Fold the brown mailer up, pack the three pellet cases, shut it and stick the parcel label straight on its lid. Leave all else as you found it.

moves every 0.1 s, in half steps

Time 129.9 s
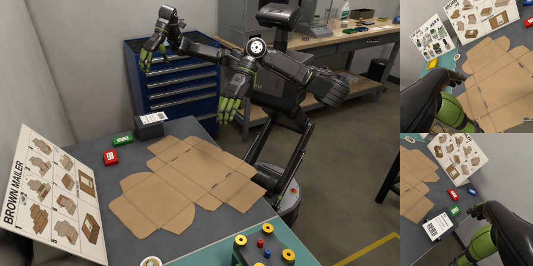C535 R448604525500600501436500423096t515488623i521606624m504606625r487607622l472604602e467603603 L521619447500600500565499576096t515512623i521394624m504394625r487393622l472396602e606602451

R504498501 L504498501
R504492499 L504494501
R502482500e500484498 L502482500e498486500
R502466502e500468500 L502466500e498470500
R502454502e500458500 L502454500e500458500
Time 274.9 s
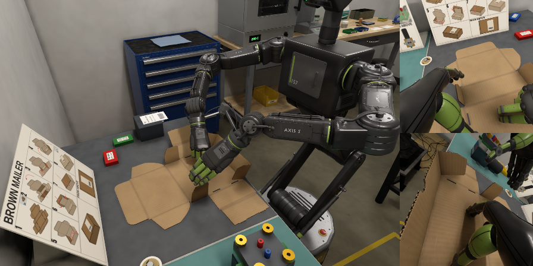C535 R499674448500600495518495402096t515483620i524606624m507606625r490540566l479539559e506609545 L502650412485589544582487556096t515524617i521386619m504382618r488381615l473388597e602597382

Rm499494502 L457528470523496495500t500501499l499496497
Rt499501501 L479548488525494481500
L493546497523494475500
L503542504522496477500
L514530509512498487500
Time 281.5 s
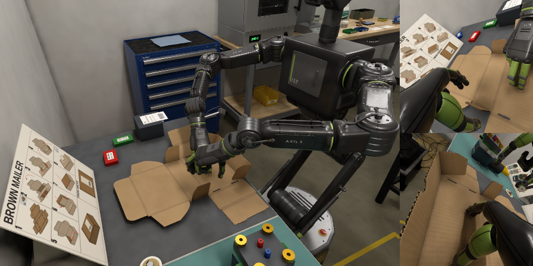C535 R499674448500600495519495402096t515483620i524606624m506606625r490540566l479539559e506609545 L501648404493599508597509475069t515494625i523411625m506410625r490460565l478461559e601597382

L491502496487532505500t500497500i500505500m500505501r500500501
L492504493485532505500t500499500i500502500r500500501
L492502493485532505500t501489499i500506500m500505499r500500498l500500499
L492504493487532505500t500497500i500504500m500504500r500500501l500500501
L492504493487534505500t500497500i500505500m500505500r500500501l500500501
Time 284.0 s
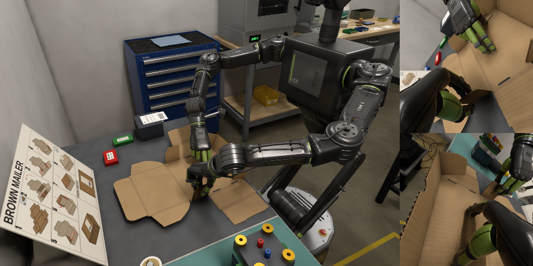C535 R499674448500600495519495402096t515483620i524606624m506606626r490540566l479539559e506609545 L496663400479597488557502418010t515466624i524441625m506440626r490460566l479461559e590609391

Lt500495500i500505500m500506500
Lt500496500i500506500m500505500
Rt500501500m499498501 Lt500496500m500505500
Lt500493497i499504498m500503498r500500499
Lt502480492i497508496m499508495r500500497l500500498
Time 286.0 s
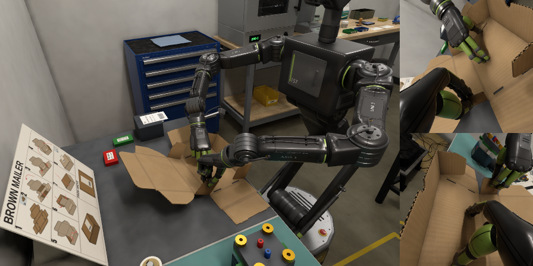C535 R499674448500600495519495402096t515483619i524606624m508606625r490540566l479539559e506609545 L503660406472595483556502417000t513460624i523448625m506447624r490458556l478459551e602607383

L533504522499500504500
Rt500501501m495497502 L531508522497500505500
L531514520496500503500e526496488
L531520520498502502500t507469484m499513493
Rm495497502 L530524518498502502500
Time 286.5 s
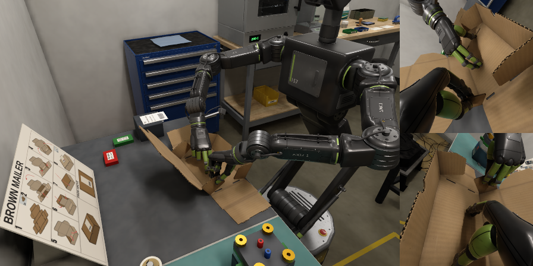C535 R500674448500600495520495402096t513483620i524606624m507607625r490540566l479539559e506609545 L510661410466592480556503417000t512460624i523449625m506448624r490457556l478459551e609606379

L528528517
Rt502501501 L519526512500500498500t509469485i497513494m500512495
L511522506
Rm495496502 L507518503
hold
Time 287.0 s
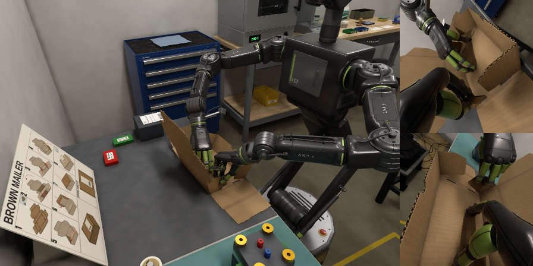C535 R500674448500600495520495402096t513483620i524606624m507607625r490540566l479539559e506609545 L514664412464591479556503417000t511460624i523449625m504447624r490457556l478459551e612607379

Rt503501500 Lt510469484
hold
hold
Rt503501501 L504520501
Rt504501501m495496501 L504528501
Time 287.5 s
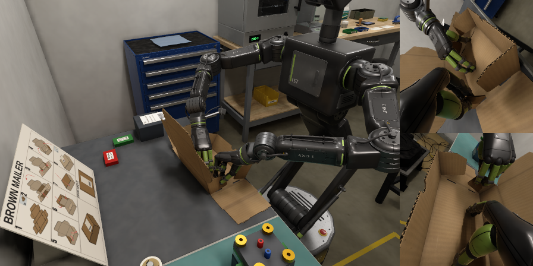C535 R500674448500600495520495402096t513483620i524606624m506607625r490540566l479539559e506610545 L514664413464591479556503417000t512459623i523448625m504447624r490457556l478459551e612608379

L506532501
Rm496495501 L504532499501500496500t511470485i497514493
L502530498
hold
Rt505500501
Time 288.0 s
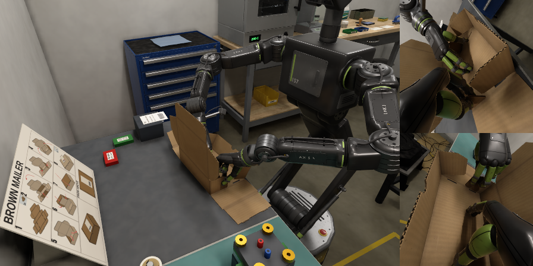C535 R500674448500600495520496402096t513483620i524606624m506607624r490540566l479539559e506610545 L515666413464591479556504417000t514460624i527449625m504447624r490457556l478459551e613609379

Rt506500501m497494503 L497520495
Li492515493
hold
hold
Rt506501500
Lt508469484i491516492
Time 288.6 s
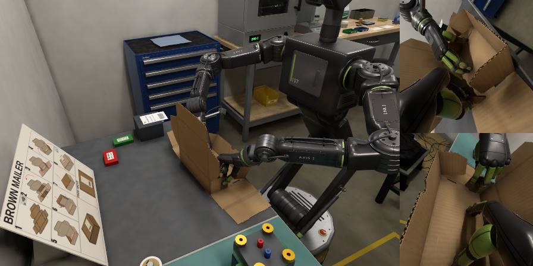C535 R500674448500600495520495402096t514483620i524606624m506607625r490540566l479539559e506609545 L515666413464591479556503417000t515460624i528449625m504447624r490457556l478459551e613609379

Rm497493503
hold
Rm498493503
hold
Rt503501501m498492502 Lt505484494i497509496m501507497
L494516493t500501500i501500500m500501500
Rt502501501 Lt500502500i500498500m500498500
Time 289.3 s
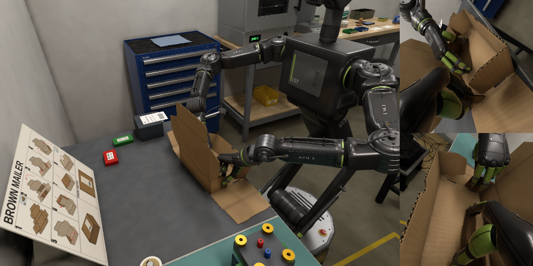C535 R500674448500600495520495402096t516483619i524606624m506607625r490540566l479539559e506610545 L515666413464591480556503417000t514460624i524447625m504446624r490457556l478459551e613609379

L494514493t500504500i500496500m499496500
L495506497t501500500i500498500m500499500
Rt501502501 Lt501502500i500497500m499498500
Rt500502501 L498498500t501508500i500491500m500493500r500502504l500500502
L498496500t501509500m502493500r500501503l500501503
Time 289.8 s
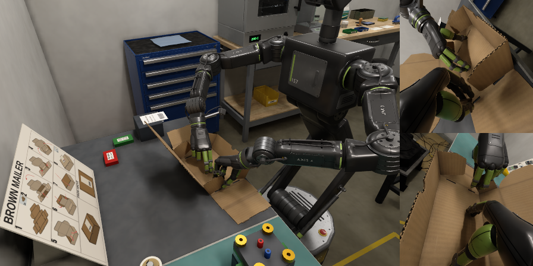C535 R500674448500600495520495402096t517482619i524606624m507606625r490540566l479539559e506609545 L514668412465592480556503417008t514465624i524442625m503442625r490457556l478459551e612609379

Rt499503501m496493502 L498492500t501510500i500490500m502491501r500502507l501503504
L498484500t500505500m502494501l501502505
Rt499503501m496493503 L500470500t500506500i500493500m501492500r500500504l500500503
L502450500r500500502l500500503
Rt499503501m496493503 L502438502t500508500i499492500m501492500r500500502e507466492
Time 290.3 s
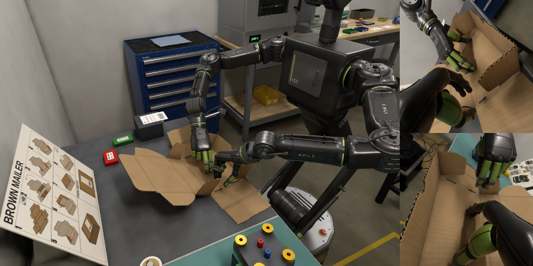C535 R500674448500600495519495402096t516482619i524606624m507606625r490540566l479539559e506609545 L515661412465592480556503417032t515476624i524430625m506430625r490459564l478460557e613607378

L503434504r500501502
Rt499502501 L503448504504494499500t500506500i500494500m500494500l501500501
L499468506512484498500r500501501
Rt498502501 L499486504518476496500t500504500i500496500m500496500
L499492504520470496500l500500501
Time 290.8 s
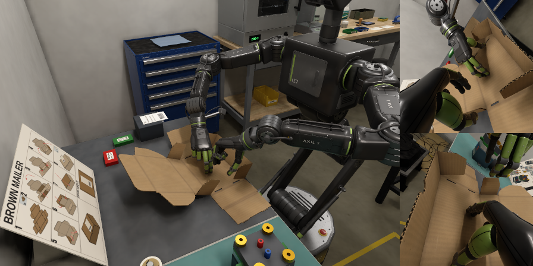C535 R500674448500600495519495402096t515482619i524606624m506606625r490540566l479539559e506610545 L515650414469593483564508424047t515484624i524422625m506422625r490460566l479461559e614601377

L498494502520470496500t500504500i500497500m500497500
L496492503520470496500i500498500
L498494502520470496500t501504500i500497500m500497500
L498494502520470498500
L498496502520470498500t500504500i500496500m500496500
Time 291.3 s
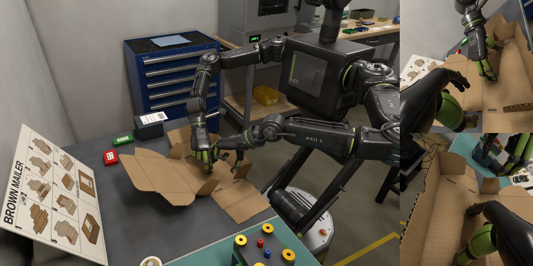C535 R500674448500600495519495402096t515482619i524606624m506606625r490540566l479539559e506610545 L516648415476597492584517448056t515489624i524418625m506418625r490460566l479461560e616601377

L498496502520470496500e502498500
L499496504520470496500t500503500i500496500m500496500
Rm496493503 L499494504520468496500
L499496504520468496500t500503500i500497500m500497500
L498496502520470496500
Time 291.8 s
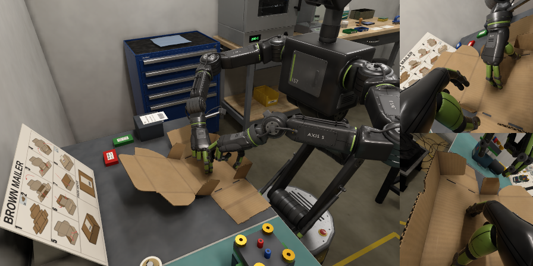C535 R500674448500600494519495402096t515482619i524606624m506606625r490540566l479539559e506609545 L516647416480598504595520478065t515493624i524413625m506413625r490460566l479461560e617602376

Rt498502501 L499496504520470496500t500504500i500497500m500497500
L499496504520470496500
L499498504520470496500t500504500i500496500m500496500
L501496504520470496500e500502500
Rm496493502 L501496504520470496500t500504500i500496500m500496500
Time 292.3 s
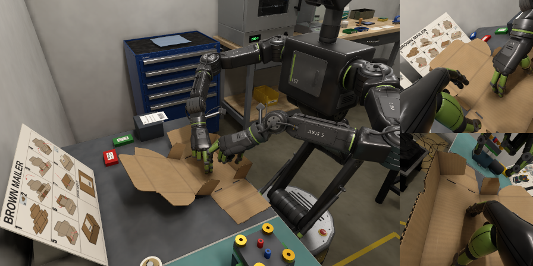C535 R500674448500600494519494402096t515482619i524606624m506606625r490540566l479539559e506610545 L516646418481597516598518509074t515498624i524408625m506408625r490460566l479461560e617604377

L499496504520470496500
L499498504522470495500t500504500i500497500m500497500
L499496504522470495500
L501498504520470496500t500503500i500497500m500497500
L501496504520470496500
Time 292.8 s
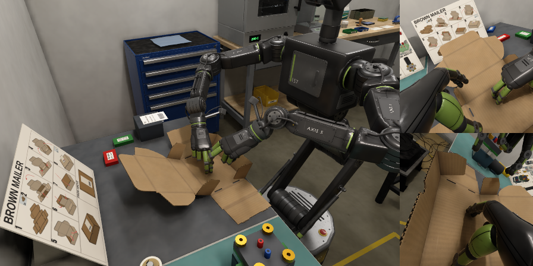C535 R500674448500600495519495402096t515482619i524606624m506606625r490540566l479539559e506610545 L517645419478593528592510539083t515503624i524404625m506404625r490460566l479461560e616606377

L501498504520470496500t500503500i500496500m500496500
L501498504520470496500i500498500
L499498504516476497500
Rm497493502
hold
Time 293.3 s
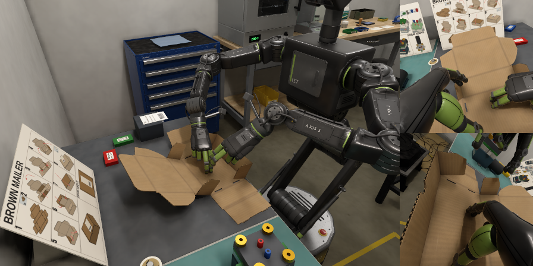C535 R500674448500600495519495402096t515482619i524606624m506606625r490540566l479539559e506610545 L517644420474590536581500559090t515506624i524401625m506401625r490460566l479461560e615608378

hold
Rt498503501m497493503 Lt500501500i500498499
Lt500508498i499490496m500494498r500500506l500500501
Lt500519493i498481491m499484494r498490529l501500515
Lt501526486i498474485m498480490r496455548l496480540
Lt501522486i498482488m498480489r494420535l492439539
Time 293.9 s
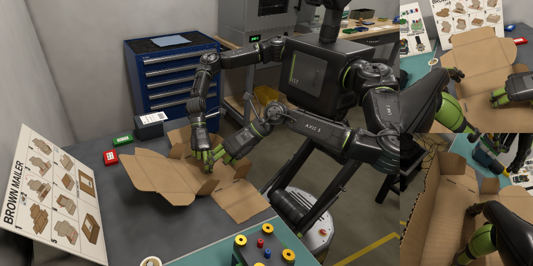C535 R500674448500600495519495402096t515483619i524606624m506607625r490540566l479539559e506610545 L517644421474590536581500559096t515523618i522383617m506387620r488451597l479461578e615608378

Lt500513488i499487490m498483488r498426512l489419511
Lt500505494m499489492r502456493l493437488
Lt499502497r503485494l499471483
L500500500500498500500r501490494l501491491
L481506488504498499500t500496504i500506504m500505504r500500502l503501502
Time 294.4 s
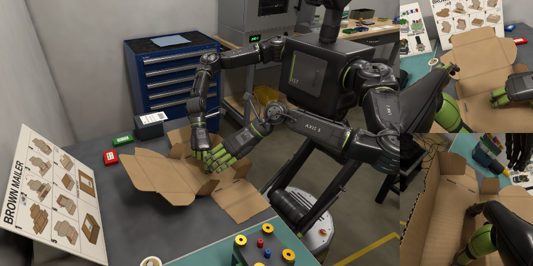C535 R500674448500600495519495402096t515483619i524606624m506607625r490540566l479539559e506610545 L517644421474590536581500559096t515536606i521370607m504370608r488374608l469378588e615608378

L448518464510500500500i500506505r500502503e483502506
L436534456514500499500t500489509i500511509m500511509r500506506l501503503
Rt498502501 L450544466512498499500t500494504i500502501m500501500r500503503l501501502
L476548483512498498500t500500501i500503503m500503503r500504503l501502503
L498544498511498494500t500500499i500503502m500503503r500503502
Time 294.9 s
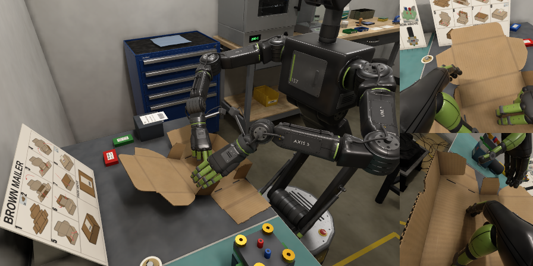C535 R500674448500600494519495402096t515482619i524606624m506607625r490540566l479539559e506609545 L505653413475586545580493559096t515528614i521378613m504377614r487378612l471382591e610612380

L512536508509498492500t500499501m500504504
L521524514505498493500t500497502m500503502l500501501
L526512517503500495500t500498501i500499500m500500499r500499500l500499499
L528504519500500500500t500499501i500499500
L531500522498500502500t500501499i500497498m499498498r500498498l500498498
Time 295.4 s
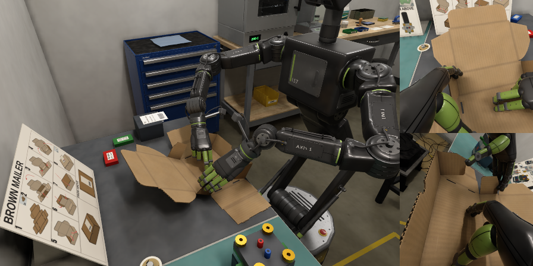C535 R500674448500600495519495402096t515482619i524606624m506607625r490540566l479539559e506609545 L511658417478585548579487560096t515526615i521381616m505379616r487378613l472383593e613614380

L534502524e523500493
L534504526498500500500t500503498i500497498m498498499r501498497l499498498e521498494
L536506525m498499499e521498494
L534508528499502496500t500504498i500498498m498498498r502499498l499497498
L534512526496502493500
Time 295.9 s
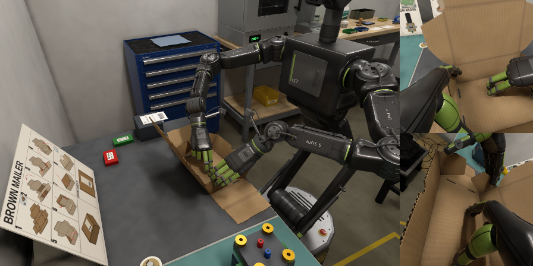C535 R500674448500600495519495402096t514482619i524606624m506607625r490540566l479539559e506610545 L521658423477586546580489560096t515529613i521377614m506374613r486373608l471380590e619614378

L532514524496502491500t500503497i500497497m497499498r502500499l500498498
Rm497492503 L530516524496502489500t500502498r502501500
L522514518498500488500m496501499
L510506510r503504502
L502502502m495502501r503505503
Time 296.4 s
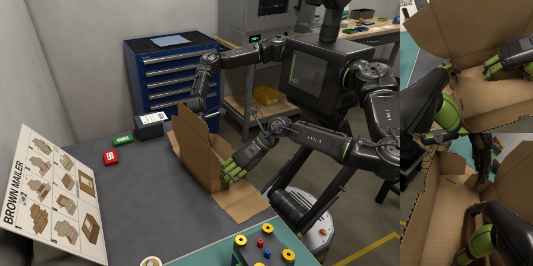C535 R500674448500600494519495402096t514482619i524606624m506607625r490540566l479539559e506609545 L528661428484589543580486559096t515532611i521375611m506373610r487369605l471379588e618615378

Lr503506504
Lm494502502r503507505
Lr503508505
Lm494503502r503508505
L502512498497498505500t500497502m497501500r501508506l501503503
Rm497492502 L501526494489498517500t500494504i500504502m498502501r501507505
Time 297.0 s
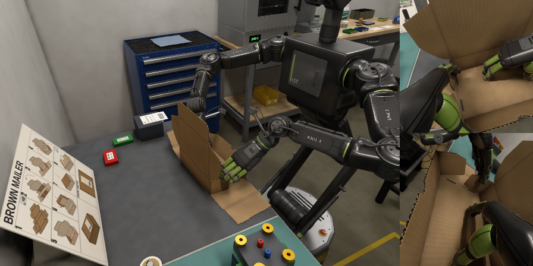C535 R500674448500600494519494402096t515482619i524606624m506607625r490540566l479539559e506609545 L528662428482589541580489559096t515532611i521374611m506374612r487371607l471379589e619615378

L501528494487498517500t500488507i500507504m498503501r501508506l501503504
L499518496493498506500t500480510i499511506m497506503r501506504
L495510497499498494500t500484507m497505502
L493510495500498492500t499491504i500502501m497503501
L493510495500498492500t499498501m497502501r501506504l500501500
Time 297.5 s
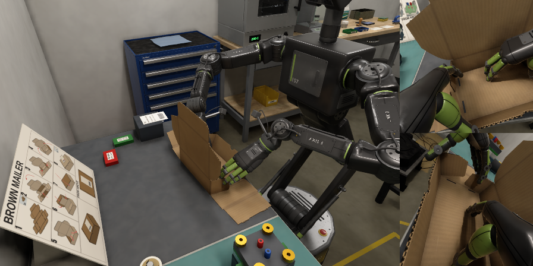C535 R500674448500600495519495402096t514482619i524606624m506607625r490540566l479539559e506609545 L527664427477591534580498560096t517519618i520385617m508377613r486375611l472384593e620617379

Rt499502501 L493512495500498492500t499505498i500495498m497500501
L493510495500498492500t499504498i500497499m496501502r501506504l500501501
L493510495500500492500t499501499i500499500m496501502r501506504l499500500
L492508493502500491500t499497501i500502502m496502503l499500500
L492508493502500491500t500495502i500503502m496503503r502506503
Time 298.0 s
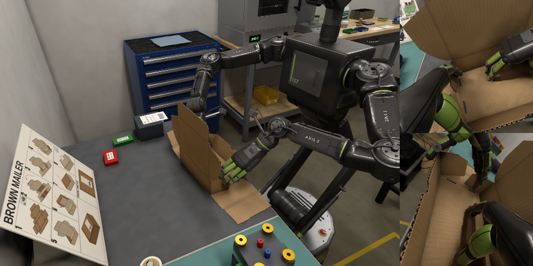C535 R500674448500600495519495402096t514483619i524606624m506607625r490540566l479539559e506609545 L527664427480593532580497560096t515522616i521382616m508379614r486379614l472387595e617617379

L492508493502498489500t500494503i500504502l500501501
L492510493502498489500t500493503i500504502m496503502r502506503
Rm498491503 L492510493502500489500t500493503i500503502m496503502l500502501
L492508493502500489500t500492503i500503502l500502501
Rt500502501 L491508494t500492503i500504502m496503502r502505503l500502501
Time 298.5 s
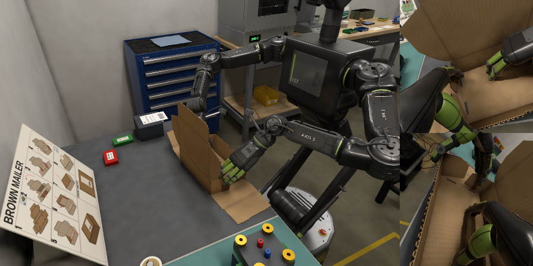C535 R500674448500600495519495402096t514483619i524606624m506607625r490540566l479539559e506609545 L526664426486594530580493560096t515516619i521387619m509383618r485382615l472389597e614615380

L491508494504498491500t500491503i500504502m496503502r502506503l500501501
L492508493502498489500t500491503i500505502m496503502l500502502
L492508493502500489500t500490503i499504502m496503502r503506503
L493510495502500489500t500490502i499505502m496503502r503506503l500503502
L493512495499500488500t500490502i500505502m496504502r502506503
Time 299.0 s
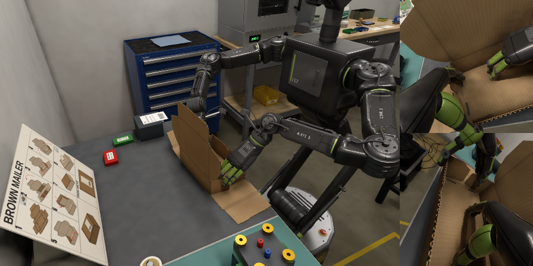C535 R500674448500600495519495402096t515483619i524606624m506607625r490540566l479539559e506609545 L525664425491596528579490560096t515505623i521394622m508389620r485385617l472391599e611614381

L493516497497500484500t501490502i500506502m496504502r502507503l500503502
L496518499496500482500t501487502i500510504m496509504r502510504l500504503e469490510
L496520501496502480500t501484503i500510504m496508504r503511503l500505504
Rm498490502 L496522501495502478500t501484502i500508503m496508503
L496526499497500478500t501481503i500508502m497507502r502511502l500504502
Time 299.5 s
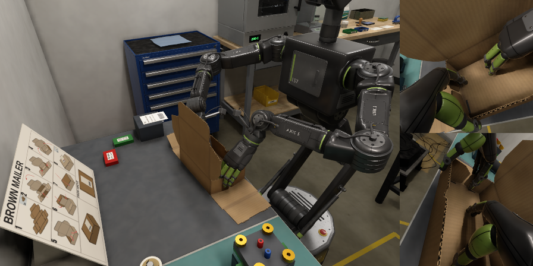C535 R500674448500600495519495402096t515483619i524606624m506607625r490540566l479539559e506609545 L525666426505598521579483559081t514498625i521406627m507398625r485391620l472398603e603612383

L495530497500500480500t502477501i500509501m497512501r502513502l501505503
L495534495503500483500t502484501i500505500m497508501r502514502l501507503
L492536493503498485500t502490501i500499499m497503500
L490532490504496489500t502496501i500494499m498498500
Lt502498501i500493499m498497500
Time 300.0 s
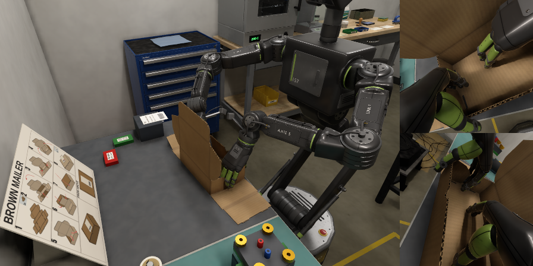C535 R500674448500600495519495402096t514483619i524606624m505607625r490540566l479539559e506610545 L526670427518596521577473558078t513502625i521411627m506407626r485403621l473406607e599612386

Rm500489503 Lt502497501i500494499m498496500r502502500
Lt502496501i500496499
L494520491t502496501i500497499m498494500
Lt503496501i500498499r502502500
hold
